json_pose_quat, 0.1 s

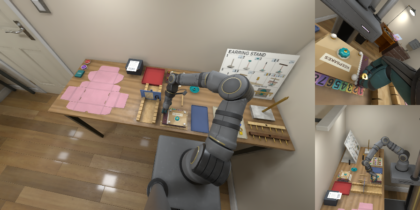R 358 168 40, 0 0 -100, -94 35 0, 13, tips 13 25 105, 18 52 106, 3 50 105. Base. Head 9 60. Camera 6 170 708, 50 8 -86, 16 -99 0
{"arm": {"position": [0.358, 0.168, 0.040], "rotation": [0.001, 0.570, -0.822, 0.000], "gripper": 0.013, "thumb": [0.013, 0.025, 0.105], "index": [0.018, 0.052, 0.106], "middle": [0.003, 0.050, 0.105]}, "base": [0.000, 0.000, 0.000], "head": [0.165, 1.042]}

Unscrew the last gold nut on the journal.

{"arm": {"position": [0.358, 0.169, 0.040], "rotation": [0.001, 0.805, -0.594, 0.001], "gripper": 0.000, "thumb": [0.014, 0.041, 0.099], "index": [0.017, 0.039, 0.101], "middle": [0.003, 0.047, 0.103]}}
